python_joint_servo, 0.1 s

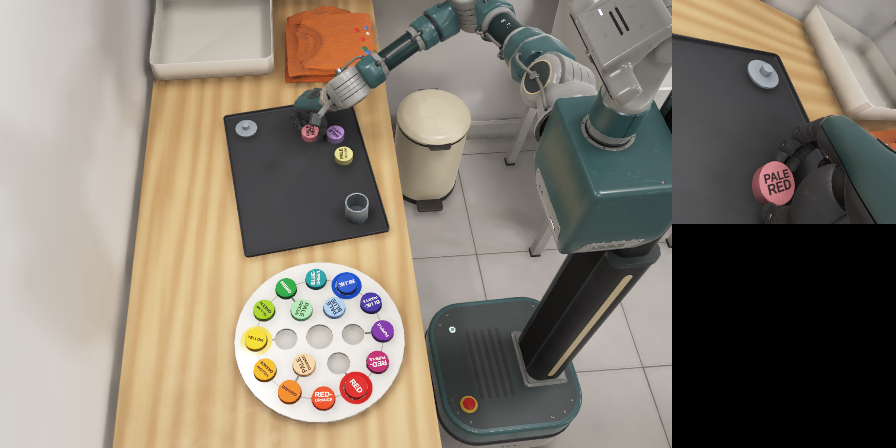R joints 33 77 -56 102 34 -61 83, 490 -449 26, 0 0 -100, 75 -67 0, 39, tips 14 19 125, 24 74 126, 6 73 126, -10 40 66, -21 39 59. Torso joints 665. Base. Camera 532 599 1232, -5 -54 -84, -99 11 -1
arm.servo_j([0.569, 1.343, -0.976, 1.784, 0.593, -1.059, 1.447])
arm.gripper.move(0.039)
arm.move_thumb(0.014, 0.019, 0.125)
arm.move_index(0.024, 0.074, 0.126)
arm.move_middle(0.006, 0.073, 0.126)
arm.move_ring(-0.010, 0.040, 0.066)
arm.move_little(-0.021, 0.039, 0.059)
torso.move(0.665)
base.move(0.000, 0.000, 0.000)

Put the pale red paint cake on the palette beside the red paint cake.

arm.servo_j([0.572, 1.348, -0.973, 1.791, 0.599, -1.065, 1.445])
arm.gripper.move(0.024)
arm.move_thumb(0.015, 0.028, 0.123)
arm.move_index(0.023, 0.069, 0.125)
arm.move_middle(0.006, 0.069, 0.124)
arm.move_ring(-0.010, 0.040, 0.064)
arm.move_little(-0.021, 0.040, 0.058)
